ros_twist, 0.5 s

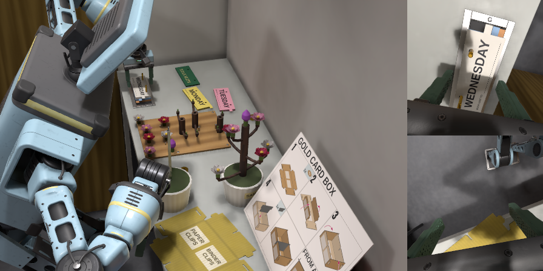R 289 -296 79, -20 0 -98, 0 100 0, 110. L 262 526 48, 1 1 -100, -98 -18 -1, 74. Base. Camera 390 -1347 1183, 5 80 -60, 100 -6 0

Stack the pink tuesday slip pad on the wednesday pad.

right_twist: {linear: {x: 0.000, y: 0.000, z: 0.000}, angular: {x: 0.00, y: 0.00, z: 0.00}}
right_gripper: {position: 0.110}
left_twist: {linear: {x: 0.156, y: -0.035, z: 0.070}, angular: {x: -0.01, y: 0.01, z: -0.05}}
left_gripper: {position: 0.074}
cmd_vel: {linear: {x: 0.000, y: 0.000}, angular: {z: 0.000}}
